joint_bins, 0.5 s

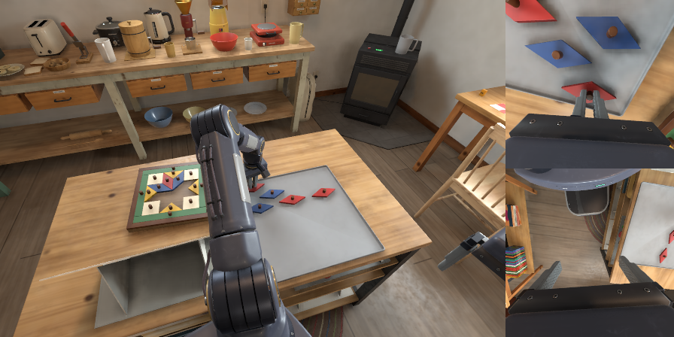R joints -45 24 -4 87 -13 83 45, 378 2 398, 0 0 -100, 0 100 0, 110. L joints 70 47 18 74 -33 46 50, 316 645 31, 0 0 -100, -100 0 0, 12. Torso joints 587. Base. Head 62 46. Camera 10 72 802, 33 61 -72, 88 -47 0

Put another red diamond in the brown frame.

128 128 128 128 128 128 128 255 146 102 134 134 144 143 110 18 128 128 128 128 128 128
